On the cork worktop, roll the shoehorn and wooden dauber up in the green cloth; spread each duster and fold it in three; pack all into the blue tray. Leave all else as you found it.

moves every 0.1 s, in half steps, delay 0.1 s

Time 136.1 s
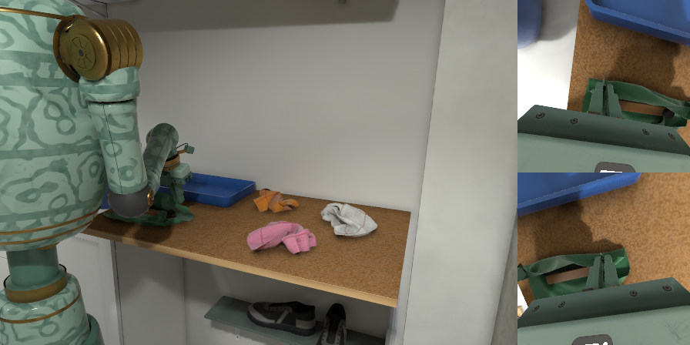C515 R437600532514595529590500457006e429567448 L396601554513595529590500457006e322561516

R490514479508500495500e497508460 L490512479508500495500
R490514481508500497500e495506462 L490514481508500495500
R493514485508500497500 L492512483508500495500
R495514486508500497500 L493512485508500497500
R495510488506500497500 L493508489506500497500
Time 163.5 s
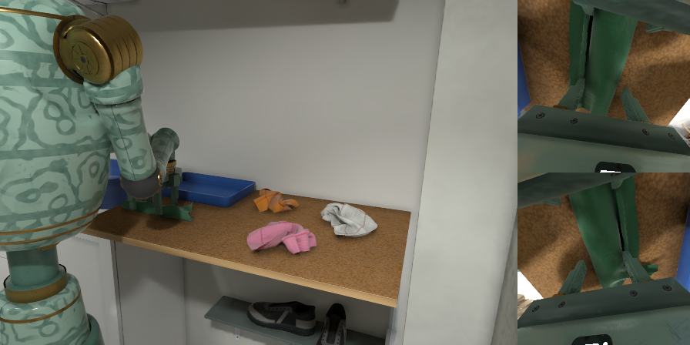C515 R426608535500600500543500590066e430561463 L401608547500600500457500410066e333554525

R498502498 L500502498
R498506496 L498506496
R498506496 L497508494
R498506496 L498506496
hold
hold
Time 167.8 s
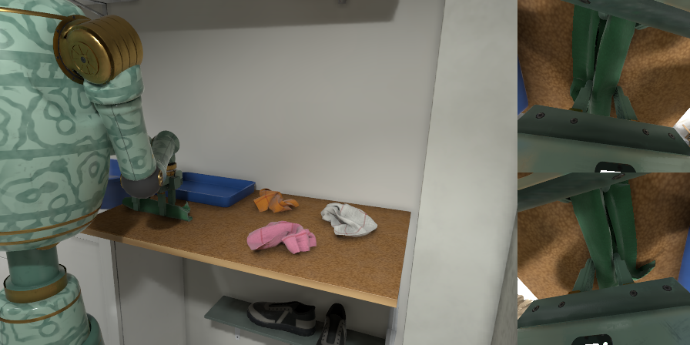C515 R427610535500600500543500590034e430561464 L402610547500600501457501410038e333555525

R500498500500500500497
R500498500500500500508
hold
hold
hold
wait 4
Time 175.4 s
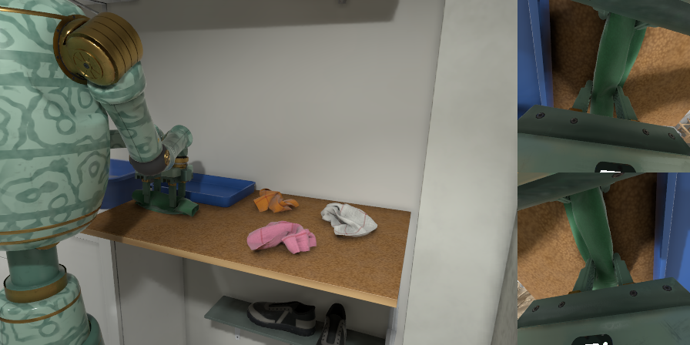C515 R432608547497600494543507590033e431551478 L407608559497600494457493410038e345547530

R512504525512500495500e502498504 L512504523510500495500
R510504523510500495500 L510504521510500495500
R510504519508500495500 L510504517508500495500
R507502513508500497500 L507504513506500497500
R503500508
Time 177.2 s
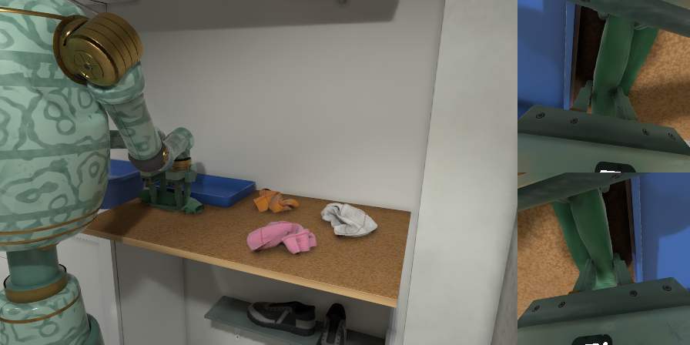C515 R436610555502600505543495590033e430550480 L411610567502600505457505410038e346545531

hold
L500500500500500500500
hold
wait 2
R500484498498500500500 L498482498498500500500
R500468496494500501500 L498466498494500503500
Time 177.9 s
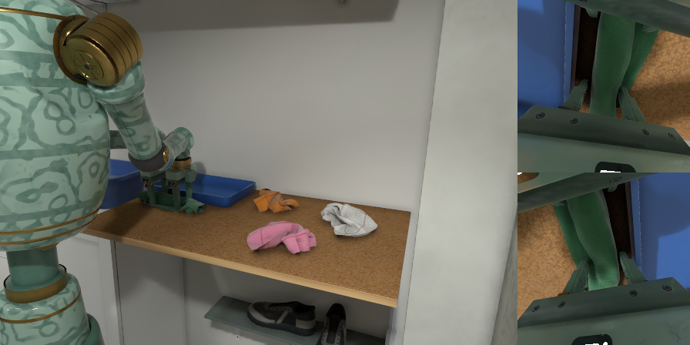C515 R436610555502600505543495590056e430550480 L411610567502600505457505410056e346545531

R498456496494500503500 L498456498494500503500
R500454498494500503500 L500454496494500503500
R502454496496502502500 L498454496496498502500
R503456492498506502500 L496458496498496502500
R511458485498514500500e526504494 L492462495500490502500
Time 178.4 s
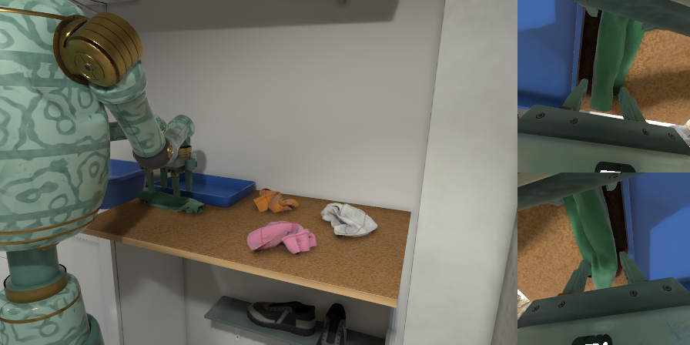C515 R436599554500600501544499590056e433548482 L411599566501600500457501410056e346543533

R516458477498522500500e533506487 L489462491500482500500
R522458470500528500500 L485464489500476500500
R525460466500532500500 L485466487498474500500
R525464466498534500500 L483470485498474500500
R525468468498532502500 L483472487500474500500
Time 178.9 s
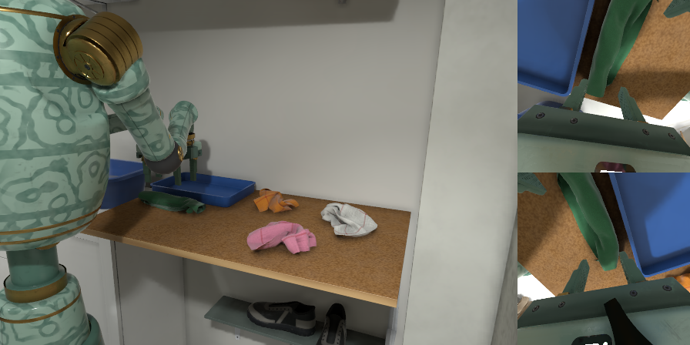C515 R440588548500600501562499579056e441551478 L408589564500600500473500404056e342544534

R520474474498526502500 L487478489500480500500
R516480481498520500500 L491484493498486502500e496502500
R509488489500512500500 L495490494498492502500e502502498
R504496496500504500500 L498496498500496500500
hold
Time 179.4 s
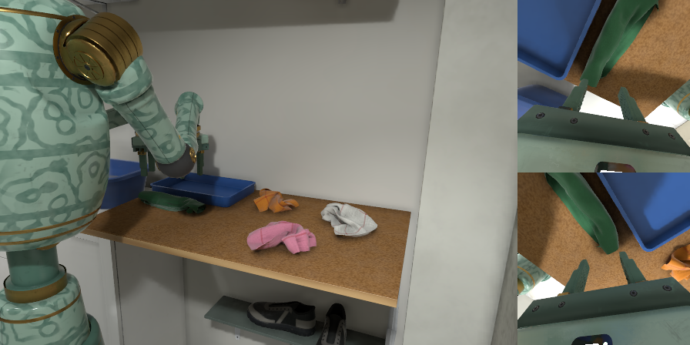C515 R445582542500600501577500563056e449552474 L405584561500600500490500401056e339545535

hold
B500499500
B501494497
B503483491
B505471485
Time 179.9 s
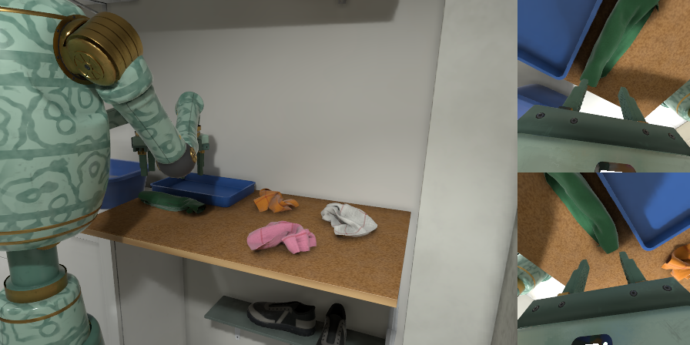C515 R446582542500600500578500563056e450552474 L405584561500600500490500400056e340545534

B506460481
B508451477
B509444474
B509442472
B509442471
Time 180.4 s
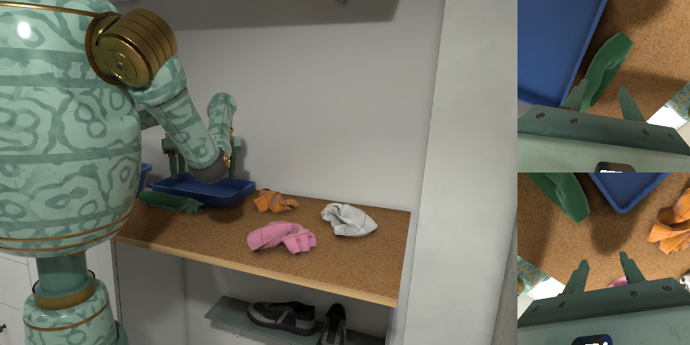C515 R475582529500600500582500557056e473552461 L436584551500600500482500402056e369545530

B508444472
B508448475
B507455479
B506466484
B504477488
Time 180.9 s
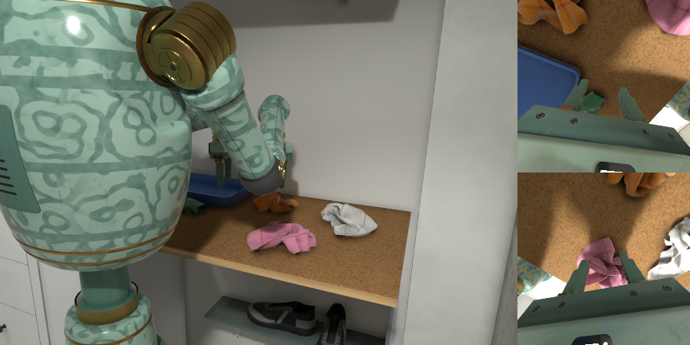C515 R511582508499600500587500549056e502552442 L474584535500600500473500404056e405545520

B502490494
hold
hold
hold
hold
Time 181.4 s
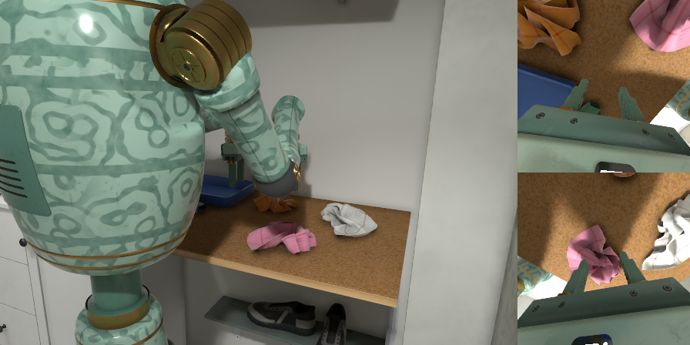C515 R518582504500600500588500547056e508552437 L481584531500600500471500404056e412545518

R499502490500502500497 L506500495502508500497
R493502485500506500500 L507500493502516500500
R490502479500508500497 L509500491502522500497
R490504475500510500500 L511500491502526500500
R492506473500510500497 L513502491504528500497
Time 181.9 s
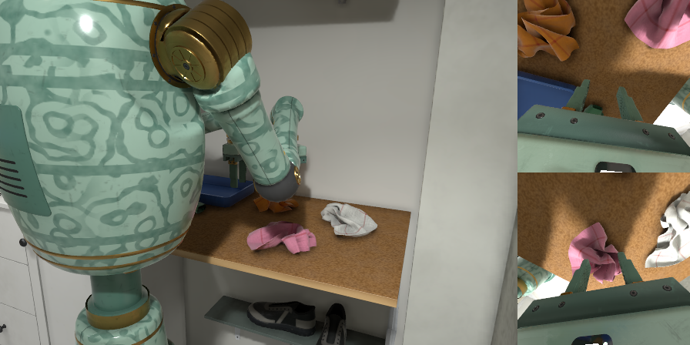C515 R517582501500600500590500544050e508553435 L483584530500600501461501408050e414545517

R492504473500510500500 L515502489504530500500
R487504469500512500497e514510471 L515502489504532500497
R487506469498512500500e519506468 L515500489504534500500
R489508467498512502497e517506468 L517502486504536500497
R487506467500512502500e513508469 L517502486504536500500
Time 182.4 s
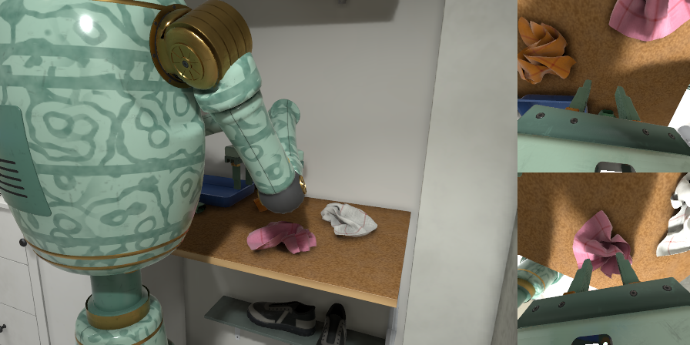C515 R514584494500600500594499534044e511556427 L487585528501600504436504423044e416544516

R487506467500514500497e509510469 L517502486504534500497
R487508469498514500500e506508471 L517502486504532500500
R487508471498514500500e502508474 L517504486504532500497
R488508473500512500500e500508474 L517504486504532500500
R490508475500512500500e500508476 L517504486504530500497
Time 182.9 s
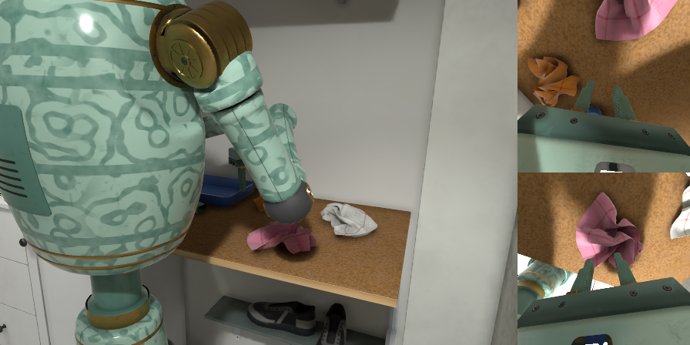C515 R511586485500600500598500522038e512559419 L492586524503600507415506448035e420543514

R488508475500514502500e496508476 L517504488504530500500
R486510475500516502497 L519508488504530502500
R486512477498516500500 L519512486504532502500
R486514477498516500500 L519514484504534502500
R486516477500518500500e490512477 L521514484504536502500
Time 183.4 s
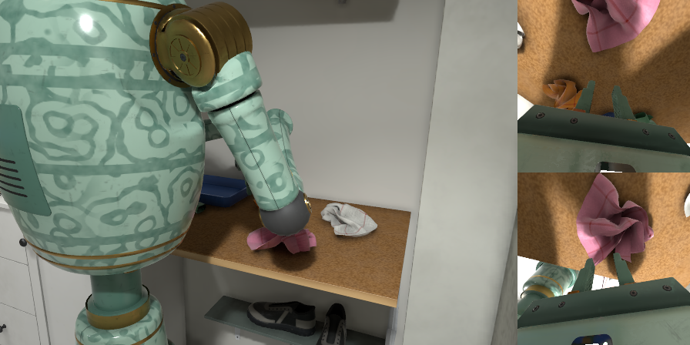C515 R507588479500600500600500508035e511561412 L497588521504599510403506475032e423542512

R484516477500518500500e486512475 L523516484506536501500
R484516477500518500500e478512478 L521518484506538501500
R482516479500518500500e472512478 L521518484506536501500
R482516481500518500500 L519518486506534503500
R485516483500518500500 L519518486504534504500
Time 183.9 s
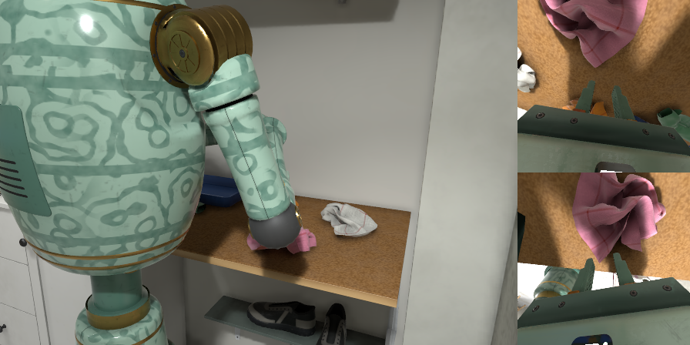C515 R503593473500600500600500491035e505565406 L503593517505599513401504509032e428541510

R486516483500516500500 L519518486504532502500
R488514483500514500500 L517516486504526502500
R489510487500512500500 L515512489504524502500
R489508489500510500500 L511510491502520500500
R493506493500508500500 L507508493502514500500
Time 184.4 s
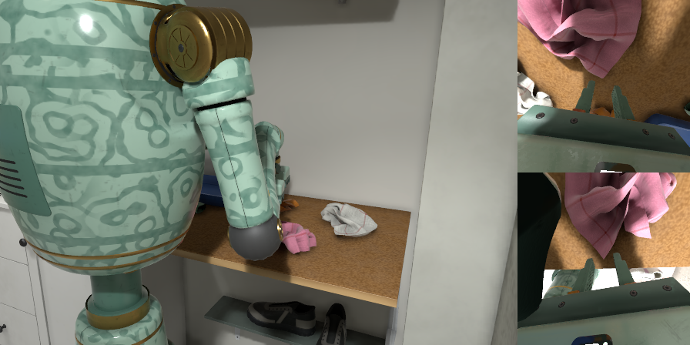C515 R500597468500600500597500477035e497568401 L508598513506599516407500536032e432539507

R498504496 L504504498502508500500
hold
hold
hold
hold
R498508500 L500506498
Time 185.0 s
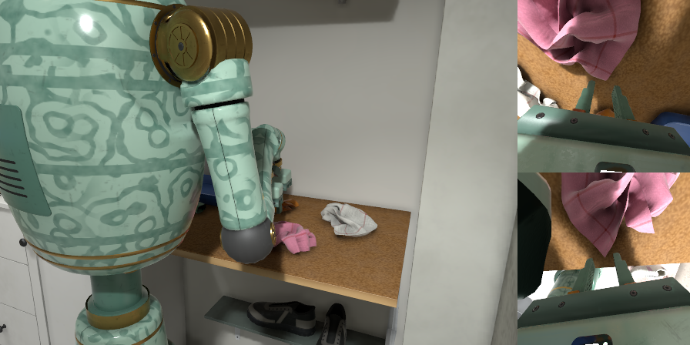C515 R499598467500600500596500474035e494568400 L509599513508598516410500543032e433539506

R500516500 L500514498498500500500
R500522500 L498520498
R500526500 L498524500498500502500
R500528502e472504500 L500526500498500502500
R500528502 L500526500498498500500
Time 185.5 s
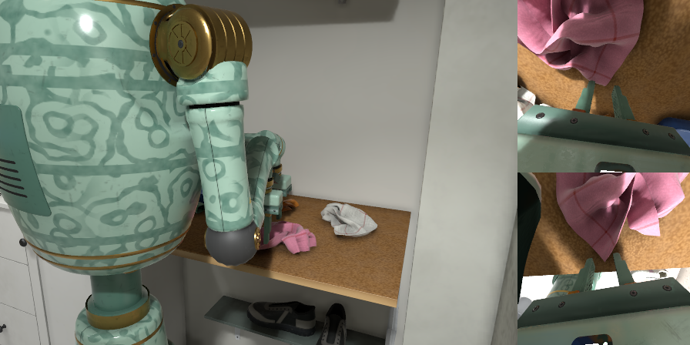C515 R499603467499600500596501474035e488569400 L509604513506599515410499543032e433539505

R502528502 L500524498498500500500
R500526500500502498500 L500522500498500500500
R498522500 L500520500498500500500
R500516500 L500514498
R500508500500500500500 L500506498
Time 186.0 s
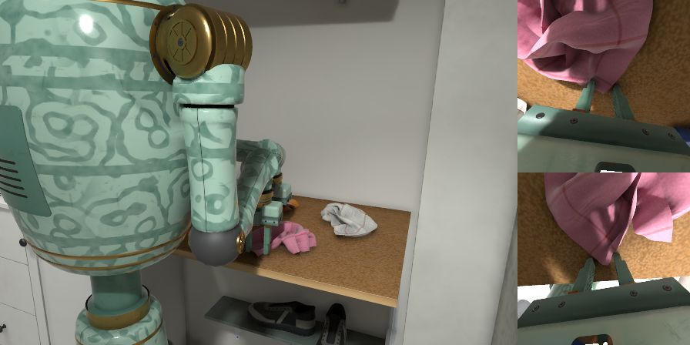C515 R499611468500600500596500473035e481570400 L509610513506599513410500543032e435540502

hold
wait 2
L498500500
R500498500500500500496 L498500500500500500496
hold
R500500500500500500496 L500500500500500500496
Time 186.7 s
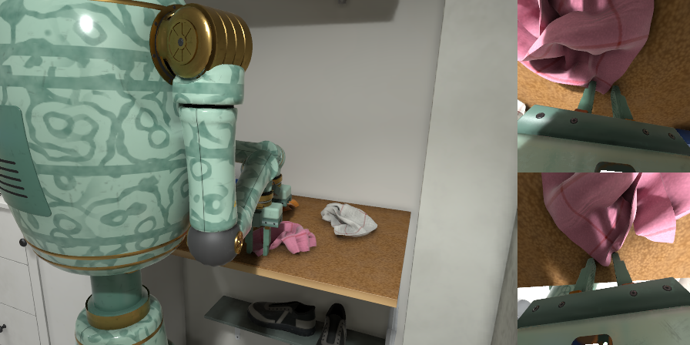C515 R499611468500600500596500473031e480570400 L509611513506599513410500543028e435540502

hold
R500500498500500500496 L500498498500500500496
hold
R500498500500500500496 L500500500500500500496
hold
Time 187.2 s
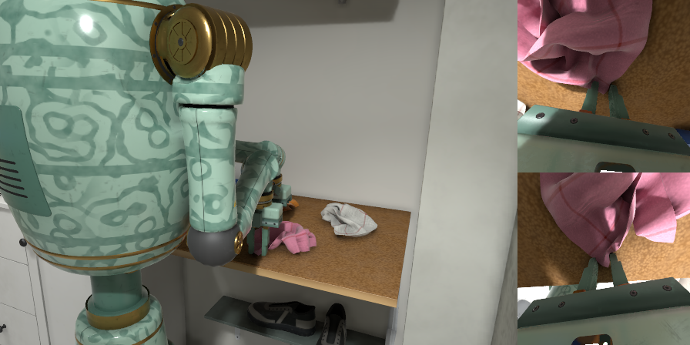C515 R499611468500600500596500473019e480570400 L509611512506599513410500543016e435540502

R500500500500500500496 L500498500500500500496
hold
R498500498500500500496 L500500500500500500497
hold
R500498500500500500497 L500500500500500500497
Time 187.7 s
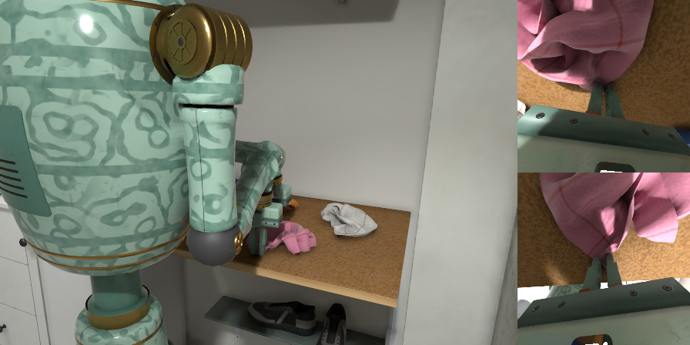C515 R499611468500600500596500473011e480570400 L509611513506599513410500543008e435540502

hold
R500500500500500500497 L498500500
hold
hold
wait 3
R500482502500496500500 L494486503500496500500
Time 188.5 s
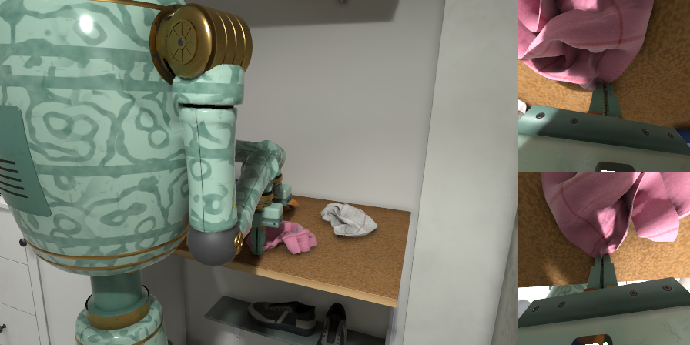C515 R499611468500600500596500473002e480570400 L509610513506599513410500543005e435540502

R502466504502492498500e536498499 L488468505502492498500
R505454506504488498500 L485456507502488498497
R505448506504486500500 L483450510502486498500
R505448506502484500500 L481448510502484498500
R505450508502482498500 L479448512502484496505
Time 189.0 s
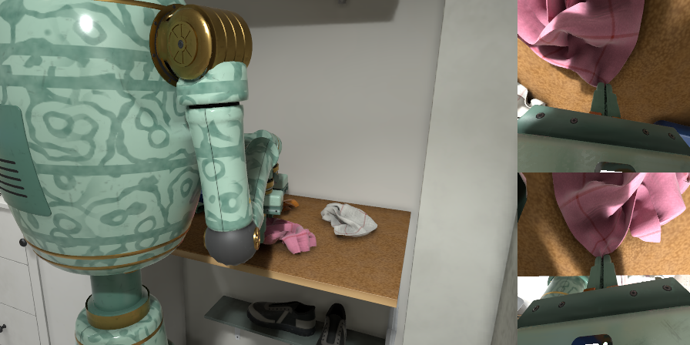C515 R500602469501600502598499481002e489569400 L506602514507599514407501535002e430541507

R505448514504480496500 L477448514503480494500
R505450516506478495500 L475450514503478494500
R506448520508472495500 L471450517503474494500
R506448524507470493500e566472524 L469450519505472492500
R508448525507468491500e567468528 L468448521505470490500
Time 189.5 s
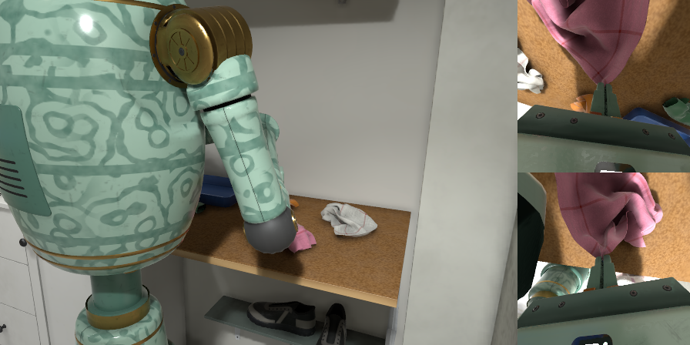C515 R502588473504600507600496501002e506565404 L500588518510598519402506517002e423543513

R510450527509466491500e553470528 L466450523505468490500
R509450531509466491500 L464450523505466490500
R509452531509466491500 L466450523505466490500
R509454531507468491500 L466454521503468490500
R509454531507470489500 L467456519501468488500
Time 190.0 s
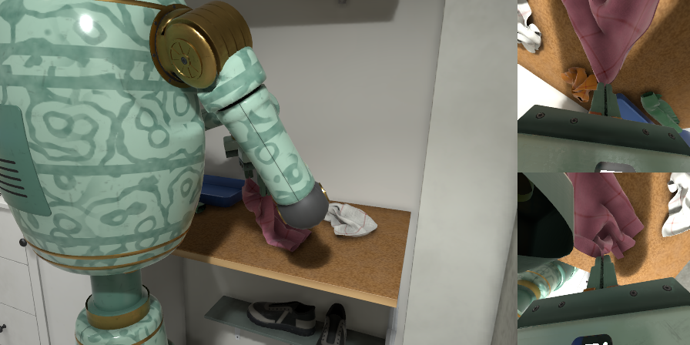C515 R504575481509598517594486531002e519557413 L490574524513595527402517488002e415544517

R507456532507472489500 L469458519501470490500e478484530
R507456532507474491500 L471458517501472490500e478468542
R507458536505476490500 L471458515499472488500e474458548
R505458538505476490500 L469458515497472488500e472452551
R503458540505476490500 L469458515497470488500e472446551
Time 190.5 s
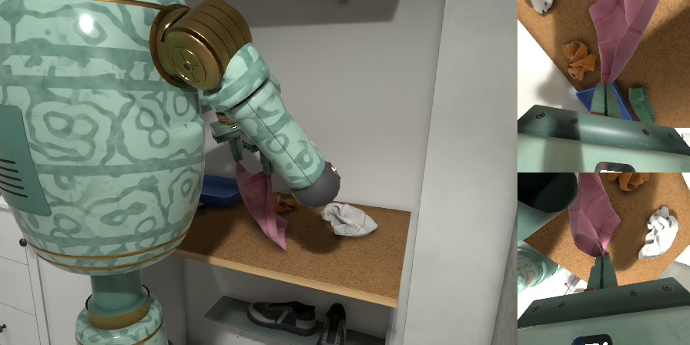C515 R506563490512596525581476553002e525549422 L482563528516593533412528463002e408538526

R503458540505476488500 L469458515499470486500e472444545
R504456544505476486500 L469458513499468486500
R500458544505476488500 L469458513499468486500
R500460544505476488500 L471460515499470486500
R500462542505478488500 L471462513499472486500
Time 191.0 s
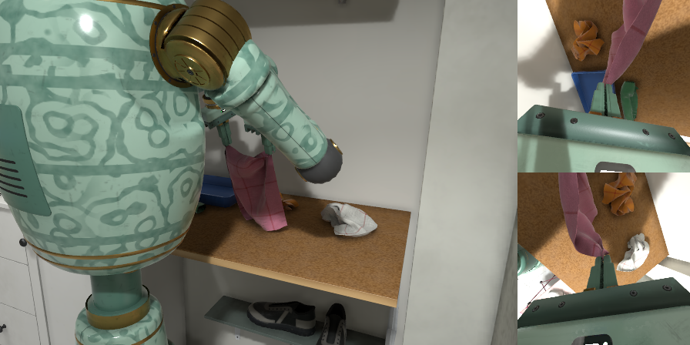C515 R507552501517593532564465568002e528541432 L474551532518591537430538439002e401525537

R499464540505480488500 L473466510499472486500
R499468536505480490500 L477468510499474488500
R501472532505482490500 L479470510499478490500
R501474530505484492500 L481474508499480490500
R500478524503488494500 L483480508499482492500
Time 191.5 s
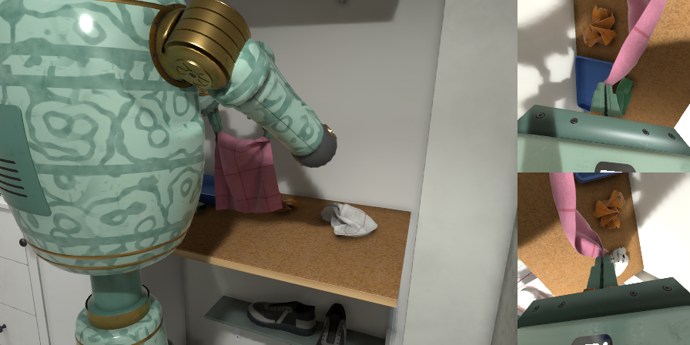C515 R507543512520590539546456577002e526535441 L467542535520589541452545425002e394516542

R500482518501492494500 L488484505499488494500
R499490508502494496500 L494490503500494498500
R500496502
hold
hold
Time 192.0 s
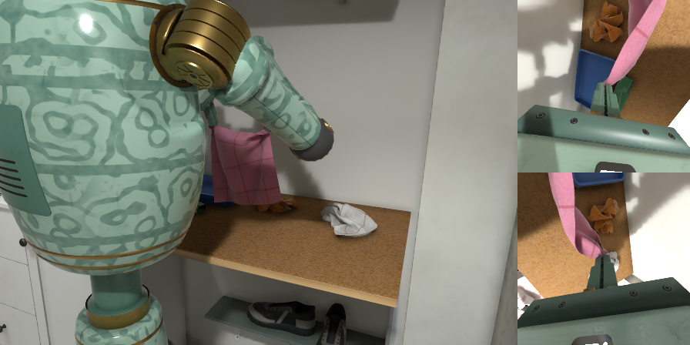C515 R507539517520588542538453580002e526533443 L464539537520588542462547420002e392512544

hold
hold
hold
hold
hold
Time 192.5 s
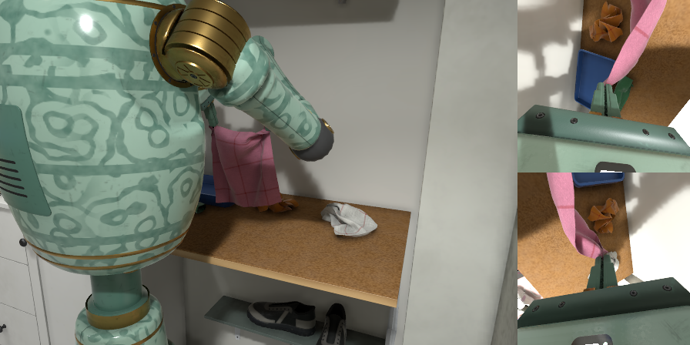C515 R507539517520588542538453580002e526533443 L464539537520588542462547420002e392512544

hold
hold
hold
hold
hold
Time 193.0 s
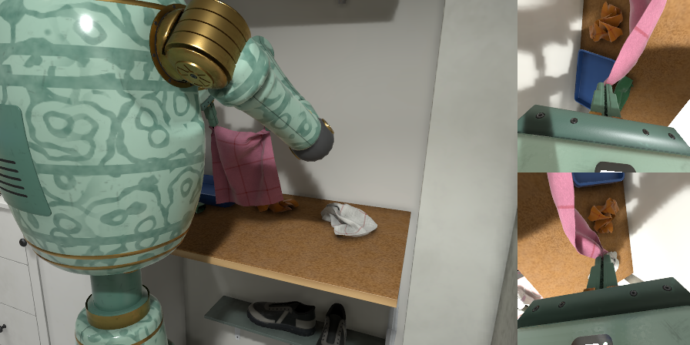C515 R507539516520588542538453580002e525533443 L464539537520588542462547420002e392512544

hold
hold
hold
hold
hold
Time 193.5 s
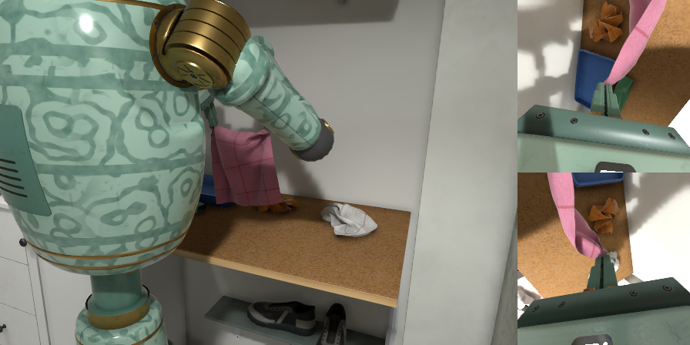C515 R507539516520588542538453580002e526533443 L464539537520588542462547420002e392512544

hold
hold
hold
hold
hold
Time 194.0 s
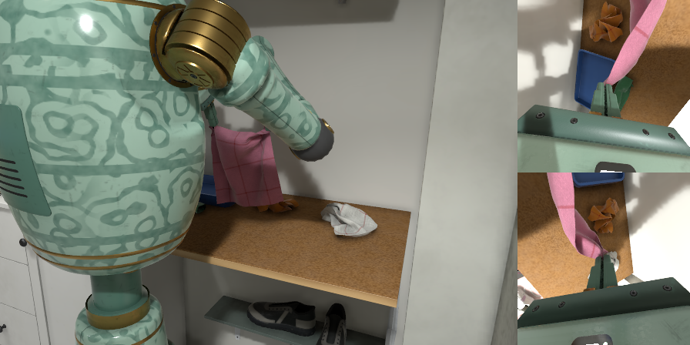C515 R507539516520588542538453580002e526533443 L464539537520588542462547420002e392512544

hold
hold
hold
hold
hold
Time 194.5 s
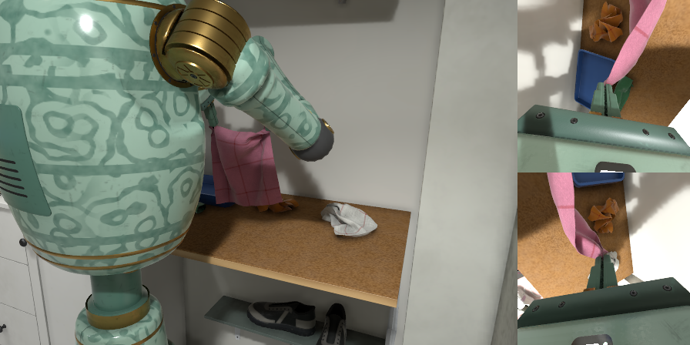C515 R507539516520588542538453580002e526533443 L464539537520588542462547420002e392512544

hold
hold
hold
hold
hold
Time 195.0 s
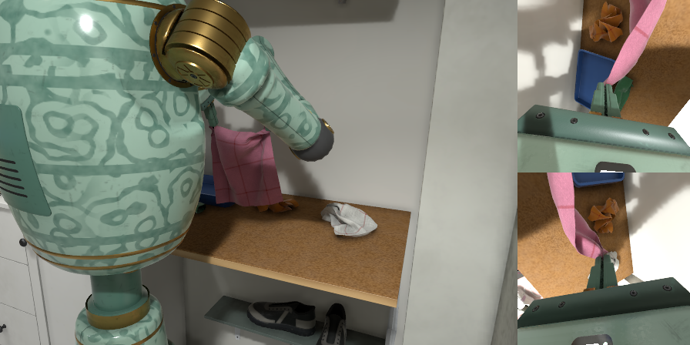C515 R507539516520588542538453580002e526533443 L464539537520588542462547420002e392512544

hold
hold
hold
hold
hold
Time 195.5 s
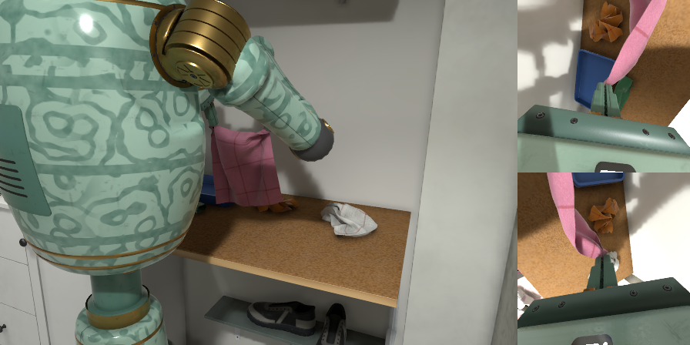C515 R507539516520588542538453580002e526533443 L464539537520588542462547420002e392512544

hold
R504504502 L500502504
R512508503498500500500 L501508508e496518496
R516512503 L501512512498498500500e497522494
R518512504498500502500 L503512514
R520512504498500502500 L503512514498500500500
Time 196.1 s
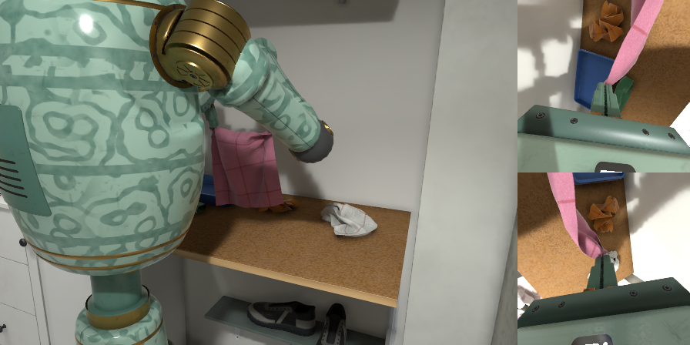C515 R510541517520589541538454580002e525535443 L465541538519589542462546420002e391515543

R520512504498500500500 L501512512498500500500
R516510505498500500500 L501512510498500502500
R512508503 L501508508
R506504501 L500504504498500500500
R502500500
